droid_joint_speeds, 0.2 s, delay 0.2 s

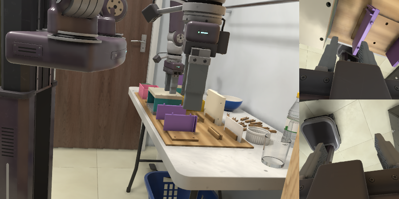R joints 38 15 24 104 0 36 -38, 344 -408 1022, 0 0 -100, 0 -100 0, 94. L joints 30 27 35 111 -2 5 -2, 320 337 883, 1 1 -100, 42 -91 -1, 42. Torso joints 766. Base. Camera 299 -908 1124, -5 97 -23, 99 8 11

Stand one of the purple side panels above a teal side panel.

[0.00, 0.00, 0.00, 0.00, 0.00, 0.00, 0.00, 0.00, -0.30, 0.41, -0.16, -0.39, -0.11, 0.67, 0.07, 0.55, 0.000, 0.000, 0.000, 0.00]
